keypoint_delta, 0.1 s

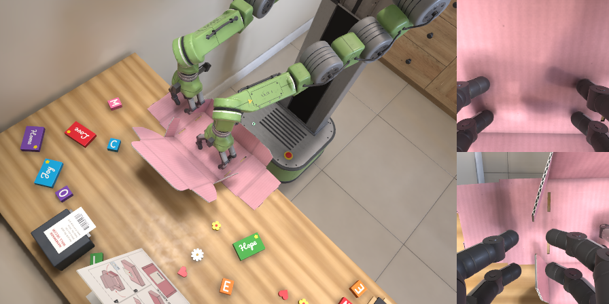R -6 1034 690, 0 100 0, 72 0 -69, 25, tips 19 -20 146, 18 20 147, -18 20 146, -18 -20 146. L 96 1122 557, -5 100 -4, 71 1 -70, 81, tips 18 48 147, 18 -49 146, -18 -48 146, -18 48 147. Base. Camera 1140, 11 89 45, 99 -13 0

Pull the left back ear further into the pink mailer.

R498502499497499503503499497t500499500i500501500m500501500r500499500 L505523504491500510513502489t500495501i500504502m500499500r500501500 B500500500
